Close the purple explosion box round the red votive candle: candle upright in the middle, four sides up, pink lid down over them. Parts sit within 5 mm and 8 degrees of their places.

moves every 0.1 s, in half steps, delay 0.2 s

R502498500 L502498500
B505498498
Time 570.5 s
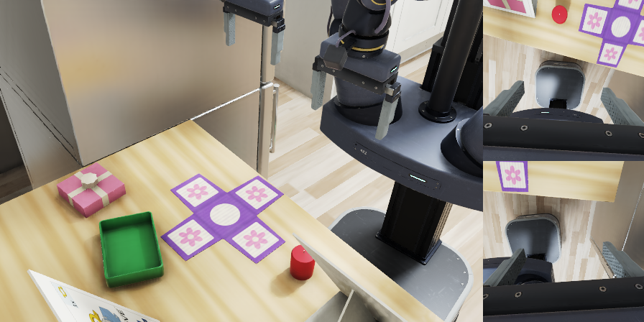C541 R507633488500600500424500565110e552564551 L545625418500600500424500565110e621565433

B516493491
B530486483
R496502499 B541481477
B546479475
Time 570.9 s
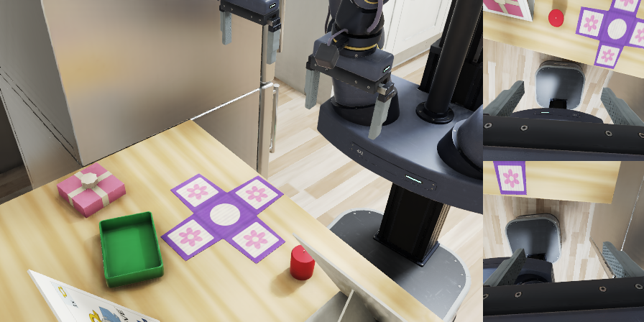C541 R503633488500600500425500566110e550564550 L540625417500600500425500566110e618565432

B545479475
L504498501 B538482479
B527487485
B512495493
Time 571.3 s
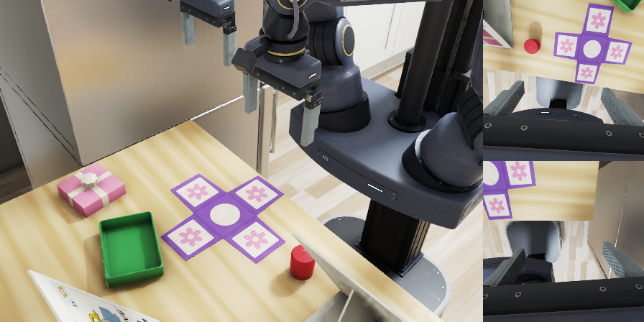C541 R482634487500600500430500572110e535564546 L513626414500600500430500572110e594565424

hold
hold
hold
hold
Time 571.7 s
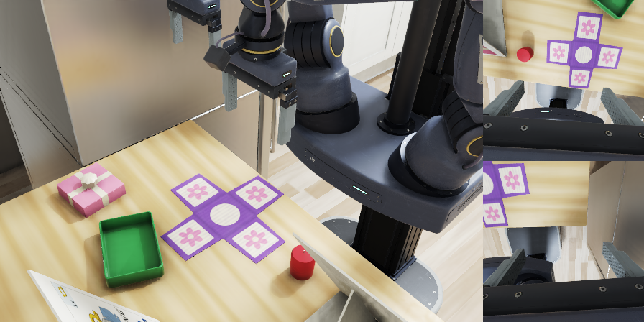C541 R478633488500600500432500573110e530564546 L508625414500600500432500573110e586565421

hold
hold
hold
R498524482500476500460 L513520490500516500470
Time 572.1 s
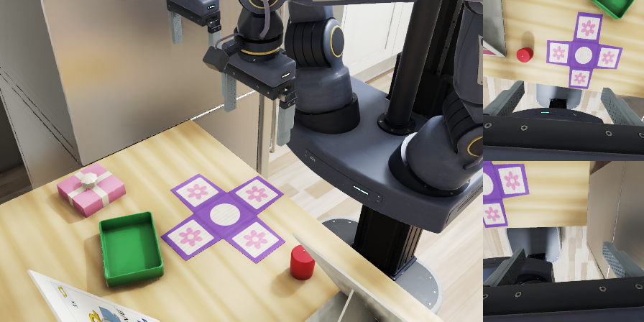C541 R478633488500600500432500573110e529564545 L507625414500600500432500573110e585565421

R493550463500450500460 L522540481500532500500
R492562453500440500460 L525550475500538500500
R492564453500440500500 L525548477500540500500
R490562453498440502460 L526548479500540500500
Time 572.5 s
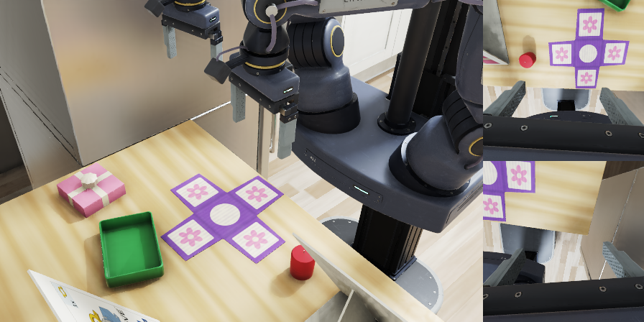C541 R476640482501600500417500555103e527563541 L510631411500600500443500582099e587565420

R490562455498440502460 L526548479500538500500
R492562455498438500466 L528548478500538500500
R490562453498438500500 L525548477500538502500
R490562453498438502500 L525548477500540502500
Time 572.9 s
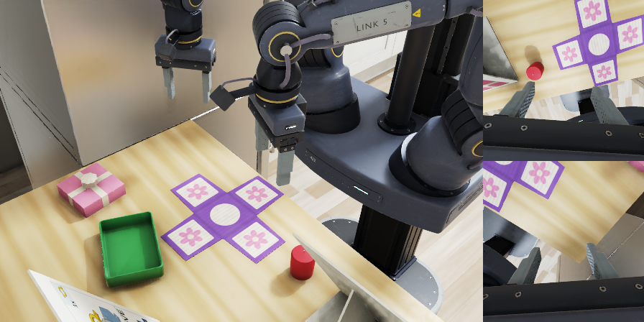C541 R474656471501600500400501507050e517562526 L516643406501600500473500596080e591565415

R490562453500440502500 L525548477500538500500
R490564453500438500500 L525548477500538500500
R490560455498440500500 L524548479500538500500
R491556459498444500500 L526546479500538500500
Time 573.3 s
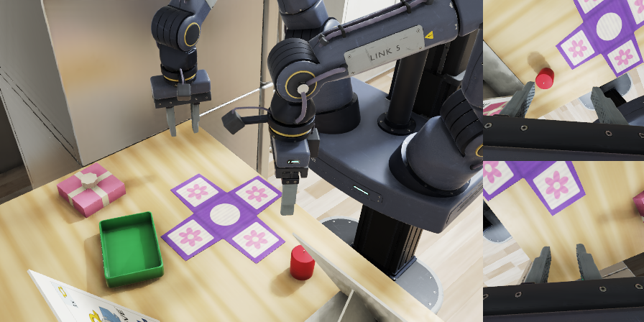C541 R472669462500600501406501467036e510565516 L520653401500600500498500600080e592566412

R493550463498450502500 L526548479500538500500
R497532478498468502500 L526548479500540500500
L526548479500540500500
R502498502500500500500 L526546479500538500500
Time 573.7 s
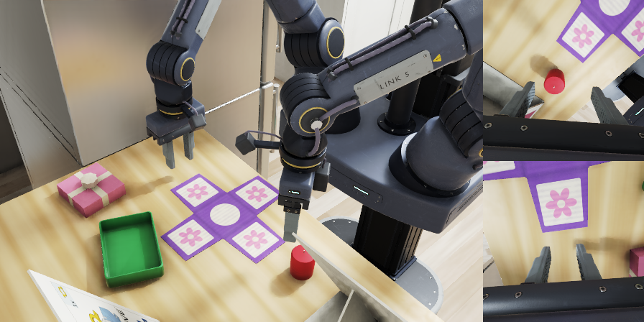C541 R470680453500600500426500433036e501570505 L525663396500600501527499596080e593567408

L522544481500534500500
R500498500 L515528488500522500500
hold
hold
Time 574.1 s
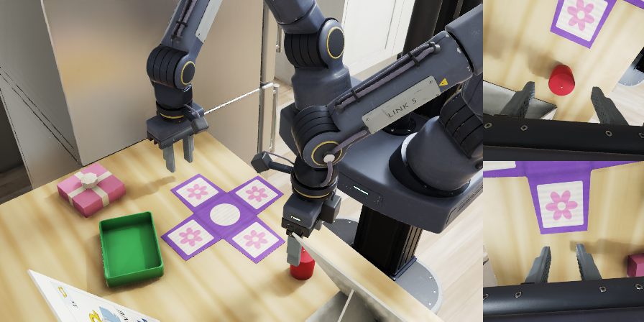C541 R470681453500600500427500432036e500571504 L530673392500600501552499586080e593570403

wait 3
L502498500
R502498502
hold
L502498502
hold
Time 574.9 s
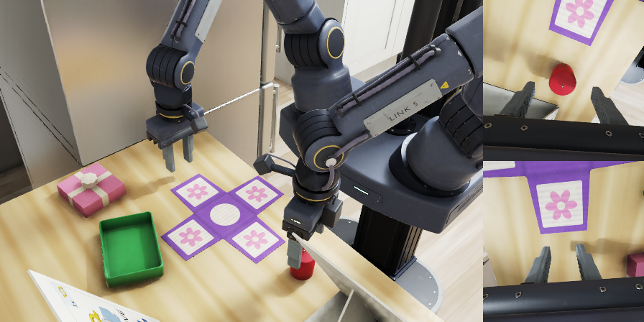C541 R470681453500600500427500432036e500571504 L530673392500600501553499585080e593570403

hold
L502526502
L502552500
L502562500
L504554500
L504530501
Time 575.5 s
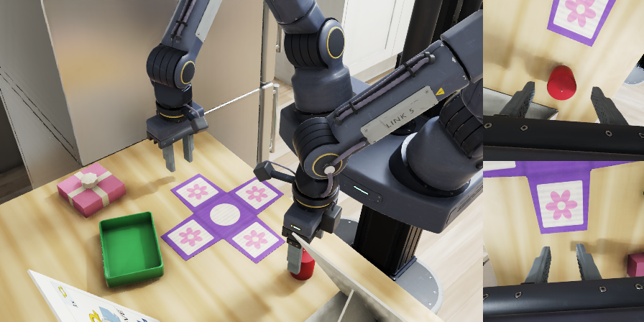C541 R470681453500600500427500432036e500571504 L530679392501600501553499585080e590572401

hold
hold
L500498500500500502460
L500500500500500500460
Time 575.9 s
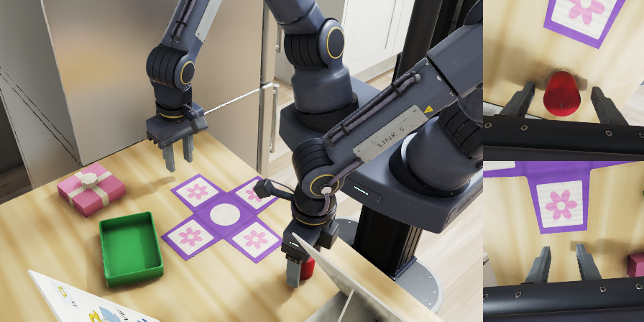C541 R470681453500600500427500432036e500571504 L530686392501600501553499585080e587574399

L502500502500500500460
L502498502500500500461
hold
hold
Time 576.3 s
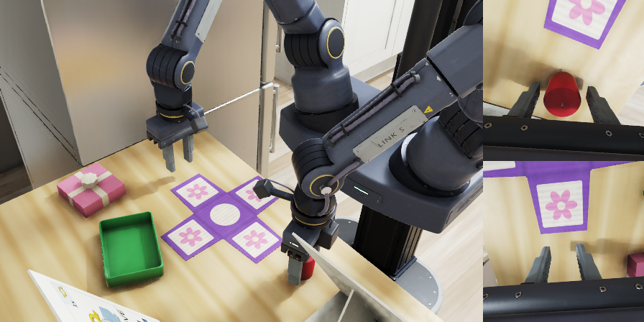C541 R469681453500600500427500432036e500571504 L530686392500600501553499585052e587574399

hold
hold
L500492502
L500462502498506500500
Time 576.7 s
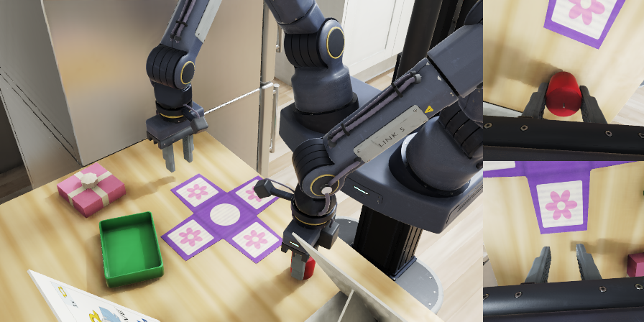C541 R470681453500600500427500432036e500571504 L530686392500600501553499585043e587574399

L495432507498510500500
L473434530500514500500
L448458553500516500500
L430482569500518500500
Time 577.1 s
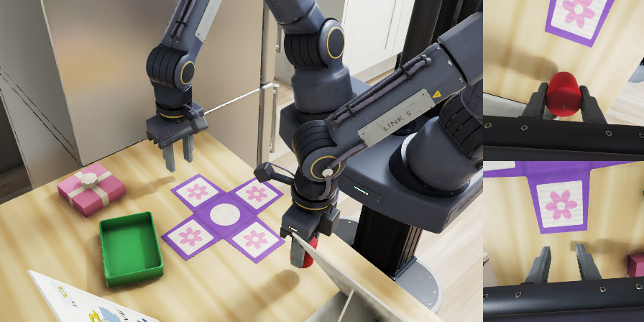C541 R470681453500600500427500432036e500571504 L528676394500600500558500582043e591571402

L425498576500516500500
L423506578500514500500
L425506576500514502500
L430510571500512502500
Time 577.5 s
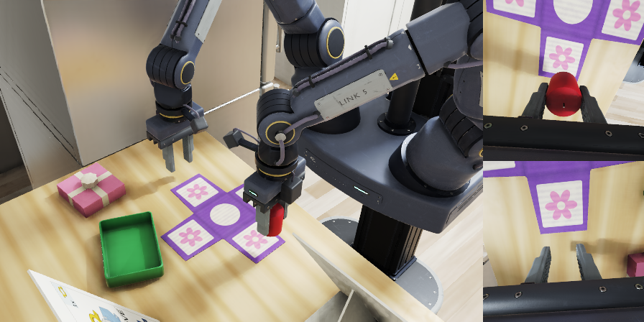C541 R469681453500600500427500432036e500571504 L512674410501600500567500574043e578574406

L436516565500510502500
L448524553500506500500
L461526541
L480516521
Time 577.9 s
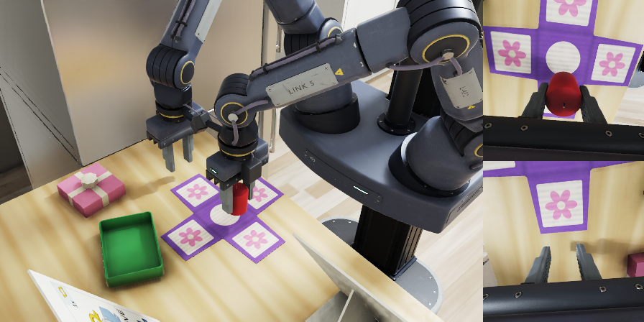C541 R469681453500600500427500432036e500571504 L499677422500600500573500569043e567578410

L495506507
hold
hold
hold
L502512498
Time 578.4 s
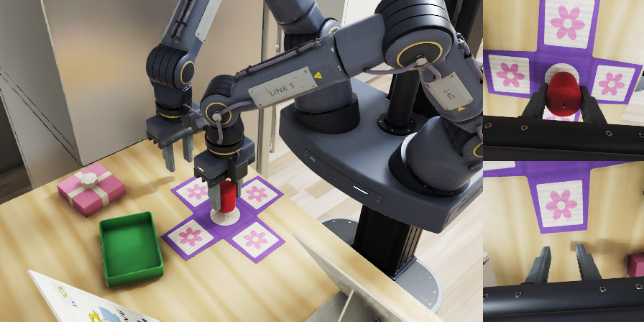C541 R469681453500600500427500432036e500571504 L495681426501600500573500569043e561582413

L501524496
R502498500 L503526496
L504518498500500502500
L502508500
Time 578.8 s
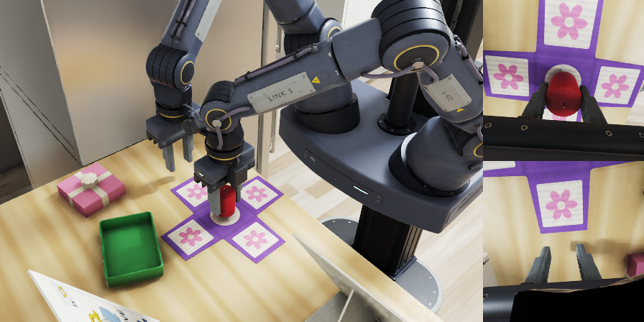C541 R469681453500600500427500432036e500571504 L495684425501600500573500569043e560583413

L502502500500500500521
hold
hold
hold
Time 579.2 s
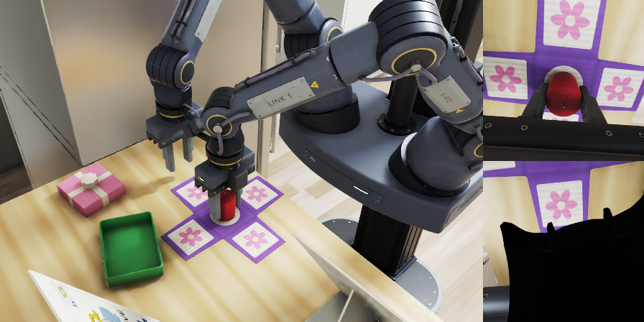C541 R469681453500600500427500432036e500571504 L495686425500600500573500569043e559584413

hold
hold
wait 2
L527494474
L552490447500500500472
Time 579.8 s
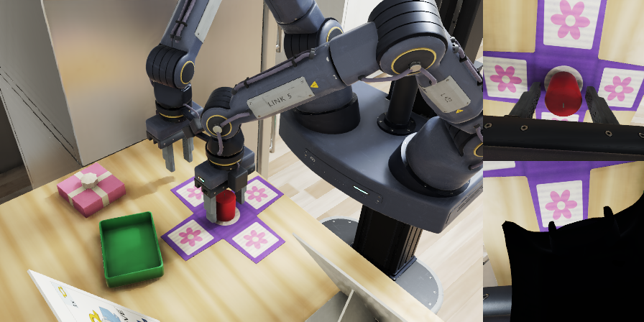C541 R469681453500600500427500432036e500571504 L495686425500600500573500569064e559584413

L568494429
R504502500 L571500427
R504518500 L573502424
R504534498 L570504429
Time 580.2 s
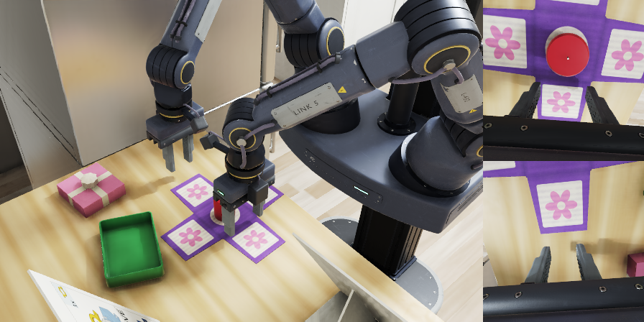C541 R470681453500600500427500432036e500571504 L507685412500600500573500569052e570579405

R504536498 L554510447
R504528498 L536516465
R504522500 L518520484
R504518500 L506520497500502500500
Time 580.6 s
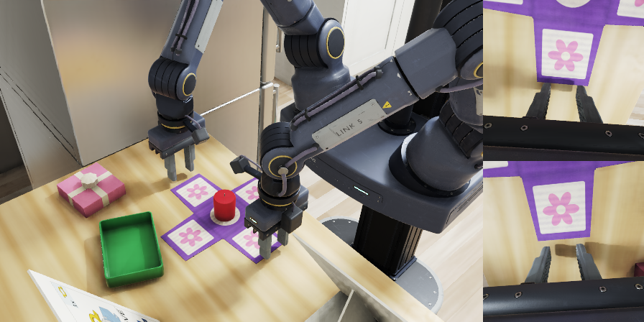C541 R470687452500600500426500432036e497573501 L518687401500600500573500569036e577578401

R502510500 L502514502
hold
hold
R504502500 L497502506
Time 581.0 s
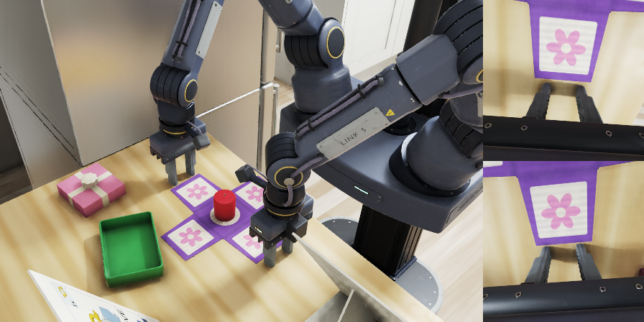C541 R470690452500600500427500432036e496574499 L519690399500600500573500568036e577579399

R506500497 L493500511
R507498495 L492500513
R507498495 L493500509
R508498497 L495500509
R507498495
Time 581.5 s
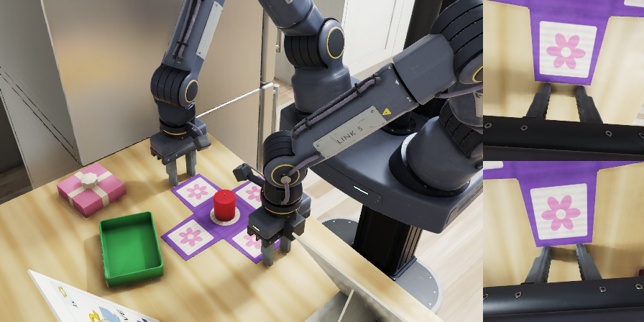C541 R471690452500600500427500432036e496574499 L518690400500600500573500568036e577579400

L493498511502500502500
R507494493498500498500 L493496511
R507492495496500497500 L493492511504500503500
R507490493 L493490511505500505500
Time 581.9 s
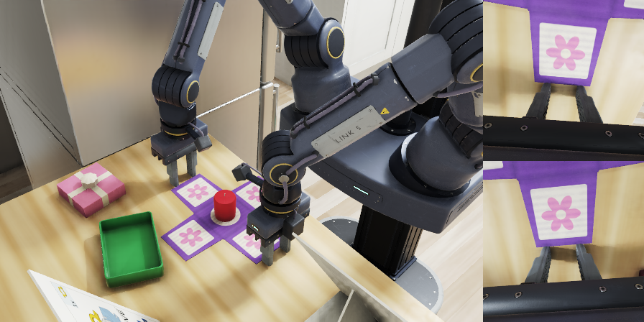C541 R471690452499600501426500432036e497574499 L518690400501600499573500568036e576579400

R509488493494500497500 L493486509505500505500
R509486493493500495500 L495486509505500505500
R507484493493500495500 L495484509507500507500
R502484500495500495500 L500484502507500505500
